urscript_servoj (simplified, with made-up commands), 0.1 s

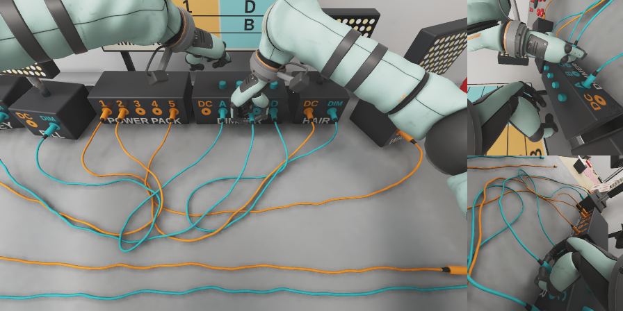R joints 96 37 -54 74 123 -104 -2, 603 -43 859, 0 -28 -96, 2 96 -28, 0, tips 15 30 89, 16 47 91, 5 38 53. L joints 111 53 -79 87 94 -52 -7, 692 54 938, 55 15 -82, -25 97 0, 8, tips 15 -25 91, 15 -54 91, 6 -37 62. Torso joints 114. Base. Head 0 34. Camera 245 0 1204, 61 0 -79, 0 -100 0
right: servoj([1.6705, 0.6479, -0.9428, 1.2885, 2.1466, -1.8092, -0.0291])
right: rq_move(254)
right: set_thumb([0.015, 0.030, 0.089])
right: set_index([0.016, 0.047, 0.091])
right: set_middle([0.005, 0.038, 0.053])
left: servoj([1.9457, 0.9333, -1.3736, 1.5186, 1.6465, -0.9140, -0.1202])
left: rq_move(229)
left: set_thumb([0.015, -0.025, 0.091])
left: set_index([0.015, -0.054, 0.091])
left: set_middle([0.006, -0.037, 0.062])
set_torso([0.114])
set_base([0.000, 0.000, 0.0000])
set_head([-0.0018, 0.5922])

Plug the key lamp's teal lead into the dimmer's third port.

right: servoj([1.6420, 0.6629, -0.9401, 1.3081, 2.1184, -1.7885, -0.0384])
right: rq_move(255)
right: set_thumb([0.019, 0.049, 0.078])
right: set_index([0.020, 0.030, 0.077])
left: servoj([1.9423, 0.7954, -1.3698, 1.3395, 1.6385, -0.8976, -0.1723])
left: rq_move(228)
left: set_index([0.015, -0.053, 0.091])
set_head([-0.0047, 0.5895])
